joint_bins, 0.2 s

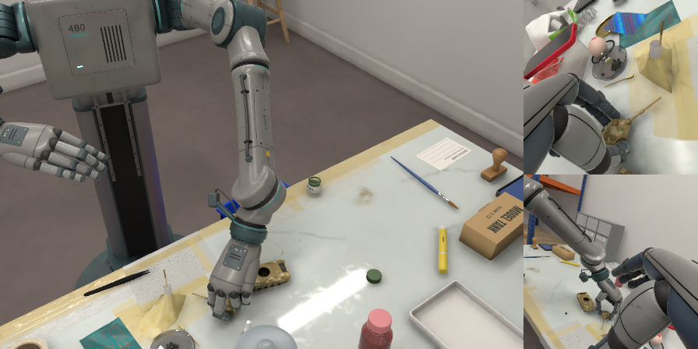R joints 143 56 33 112 14 -33 -48, 512 -73 999, -6 59 -81, 66 63 41, 93, tips 15 -10 122, 21 103 119, 4 105 123, -13 105 119, -28 101 98. L joints 107 13 23 57 16 -33 -50, 700 122 765, -2 -1 -100, -73 68 1, 27, tips 15 -27 122, 24 -69 123, 7 -69 123, -8 -28 67, -17 -30 58. Torso joints 716. Camera 1303 -7 1565, -74 24 -63, 32 95 -1

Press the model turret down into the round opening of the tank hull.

128 128 128 128 128 128 128 255 128 128 128 128 128 128 128 128 128 128 128 128 128 128 128 128 128 128 128 128 128 128 35 128 128 128 128 128 128 128 128 128 128 128 128 128 128 128 128
